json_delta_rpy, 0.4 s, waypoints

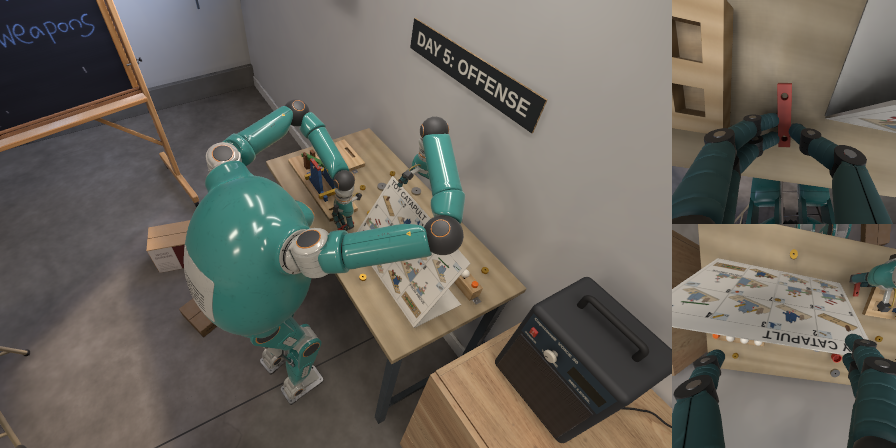R 453 -239 339, 0 0 -100, 0 100 0, 126, tips 0 -75 146, 12 74 147, -12 74 147. L 362 15 35, -1 0 -100, -7 -100 0, 9, tips 0 14 145, 12 -13 146, -12 -12 147. Base. Camera -309 -760 1204, 42 51 -75, 77 -64 -1

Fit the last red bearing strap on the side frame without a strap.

{"right": {"position": {"x": -0.1, "y": 0.0, "z": -0.2}, "middle": {"middle_x": 0.0, "middle_y": -0.1, "middle_z": 0.0}}, "left": {"position": {"x": 49.9, "y": 54.3, "z": 70.1}, "rotation": {"roll": 0.0, "pitch": -0.2, "yaw": -24.1}, "grip": 0.00, "thumb": {"thumb_x": 0.0, "thumb_y": -11.0, "thumb_z": -4.5}, "index": {"index_x": 0.0, "index_y": 7.5, "index_z": -2.7}, "middle": {"middle_x": 0.0, "middle_y": 9.0, "middle_z": -3.2}}, "base": {"forward": -0.1, "left": 0.0, "turn_left": 0.0}}
